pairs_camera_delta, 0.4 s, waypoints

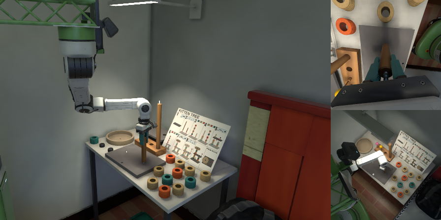R -130 193 1477, -4 95 31, -51 25 -83, 29. Base. Camera 1541, 4 -95 -31

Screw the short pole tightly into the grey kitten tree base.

position x=+1 y=+5 z=+2 rotation rx=-0.1 ry=+0.0 rz=+0.0 grip=-10 | base forward=+0 left=+0 turn_left=+0.0
